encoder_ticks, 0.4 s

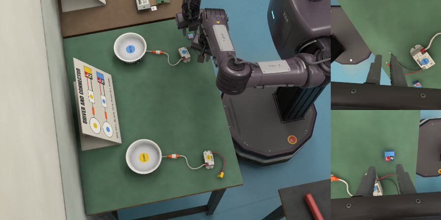R joints 103 47 -118 119 -69 -1 69, 398 -194 66, 0 1 -100, -100 -1 0, 35. L joints 103 3 -110 103 -68 8 66, 368 -54 88, 1 0 -100, 82 -57 0, 14. Torso joints 733. Base. Camera 660 752 1735, -5 -35 -93, -98 20 -2
3216,2585,706,3398,1259,2031,2828,35,3218,2080,797,3225,1272,2133,2794,14,733,0,0,2048

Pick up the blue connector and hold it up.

3216,2584,706,3396,1258,2032,2827,35,3218,2080,796,3224,1273,2134,2792,14,733,-2,-11,2034
